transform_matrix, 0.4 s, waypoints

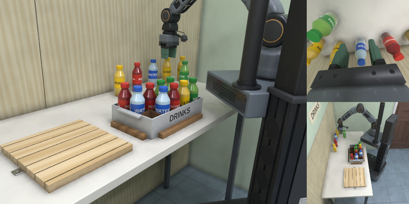R 478 275 179, 0 0 -100, -60 80 0, 48. Base. Camera -778 630 388, 92 -21 -33, -21 -98 4
matrix: -0.796 -0.605 -0.004 0.478 -0.605 0.796 0.001 0.275 0.003 0.003 -1.000 0.179; gripper: 0.048
base: 0.000 0.000 0.000

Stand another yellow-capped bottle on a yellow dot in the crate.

matrix: -0.797 -0.604 0.002 0.627 -0.604 0.797 0.001 0.238 -0.002 -0.001 -1.000 0.168
